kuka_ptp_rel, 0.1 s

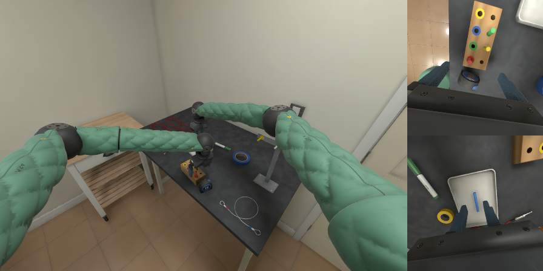R joints 84 16 -104 50 -84 74 2, 1029 -120 123, -1 0 -100, -54 84 1, 36. L joints 83 17 -105 95 -109 78 -67, 756 -87 110, 15 9 -98, 49 -87 0, 110. Torso joints 887. Camera 158 -15 762, 81 -12 -58, -15 -99 0

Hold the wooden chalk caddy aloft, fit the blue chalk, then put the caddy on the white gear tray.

R: PTP_REL {A1 -0.81, A2 -0.56, A3 -0.02, A4 -1.19, A5 -0.09, A6 -0.55, A7 -0.06}
